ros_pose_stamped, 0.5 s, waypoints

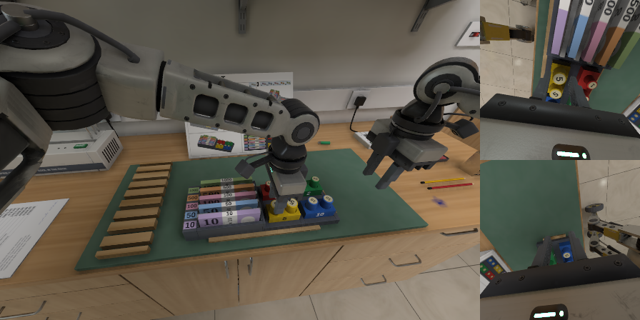R 359 -360 146, 0 0 -100, -100 1 0, 33. L 362 -131 92, 0 0 -100, 100 -1 0, 35. Base. Camera 124 -11 435, 76 -10 -65, -13 -99 0
right_pose: {position: {x: 0.3595, y: -0.3596, z: 0.1463}, orientation: {x: 0.703, y: -0.712, z: 0.000, w: 0.001}}
right_gripper: {position: 0.0333}
left_pose: {position: {x: 0.3623, y: -0.1306, z: 0.0923}, orientation: {x: 0.712, y: 0.702, z: 0.000, w: 0.001}}
left_gripper: {position: 0.0354}
base: {forward: 0.0000, left: 0.0000, turn_left: 0.000}

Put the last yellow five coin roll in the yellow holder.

right_pose: {position: {x: 0.3594, y: -0.3594, z: 0.1466}, orientation: {x: 0.702, y: -0.712, z: 0.001, w: 0.000}}
left_pose: {position: {x: 0.3613, y: -0.0447, z: 0.1420}, orientation: {x: 0.712, y: 0.702, z: 0.000, w: 0.001}}
left_gripper: {position: 0.0667}
base: {forward: -0.0001, left: 0.0000, turn_left: 0.000}
